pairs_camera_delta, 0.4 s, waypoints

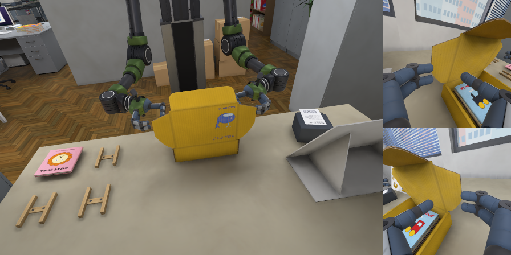R -126 -21 736, 65 53 -54, -75 51 -41, 46, tips 0 -32 129, 12 31 131, -12 31 131. L 204 -68 752, -43 68 -59, -90 -28 33, 46, tips 0 32 129, 12 -31 131, -12 -31 131. Base. Camera 595, -8 -79 -61

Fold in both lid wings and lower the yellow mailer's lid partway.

R: position x=+13 y=+27 z=-49 rotation rx=+0.1 ry=+0.8 rz=+0.6 grip=-1 thumb thumb_x=+0 thumb_y=-1 thumb_z=+1 index index_x=+0 index_y=+1 index_z=-1 middle middle_x=+0 middle_y=+0 middle_z=+0 | L: position x=+3 y=+31 z=-55 rotation rx=+0.1 ry=+0.4 rz=+0.2 grip=+1 thumb thumb_x=+0 thumb_y=+0 thumb_z=+0 index index_x=+0 index_y=+0 index_z=-1 middle middle_x=+0 middle_y=+0 middle_z=+0 | base forward=+0 left=+0 turn_left=+0.0
